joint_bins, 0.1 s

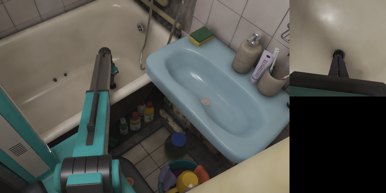R joints -57 67 366 -4 -71 44, 497 667 39, 2 -8 -100, -26 96 -9, 3. Torso joints 321. Camera 40 -263 1379, 35 44 -83, 80 -60 2

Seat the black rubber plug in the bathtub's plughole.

128 128 128 128 128 128 44 128
